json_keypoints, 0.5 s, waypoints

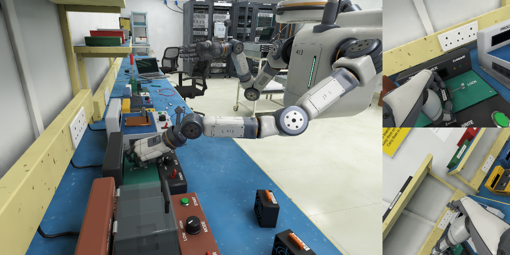R 436 -246 378, 71 71 -1, 70 -70 -15, 96, tips 15 -12 123, 21 106 124, 4 106 125, -13 107 122, -28 104 102. L 668 53 43, 20 -35 -92, -98 -2 -21, 22, tips 17 -21 107, 17 -72 108, 6 -45 63, -10 -43 56, -22 -42 51. Camera 672 702 428, -22 -90 -38, -97 23 2
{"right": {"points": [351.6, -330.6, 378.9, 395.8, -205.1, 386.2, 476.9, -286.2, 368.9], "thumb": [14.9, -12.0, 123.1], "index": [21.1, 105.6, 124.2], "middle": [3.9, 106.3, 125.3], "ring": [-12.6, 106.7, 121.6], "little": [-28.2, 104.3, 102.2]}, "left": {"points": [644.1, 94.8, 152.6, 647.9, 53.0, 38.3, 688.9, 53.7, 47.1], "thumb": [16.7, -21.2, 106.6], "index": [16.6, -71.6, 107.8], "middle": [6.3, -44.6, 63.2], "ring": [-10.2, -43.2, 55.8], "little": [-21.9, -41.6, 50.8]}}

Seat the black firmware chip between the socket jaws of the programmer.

{"right": {"points": [351.7, -330.6, 378.9, 395.8, -205.0, 386.2, 477.0, -286.1, 369.0]}, "left": {"points": [642.6, 95.2, 151.6, 645.1, 53.1, 36.7, 691.7, 53.6, 47.6], "thumb": [15.3, -17.5, 106.7], "index": [16.5, -75.0, 108.2], "middle": [6.3, -44.6, 63.1], "ring": [-9.7, -42.0, 55.9], "little": [-21.4, -41.5, 50.7]}}
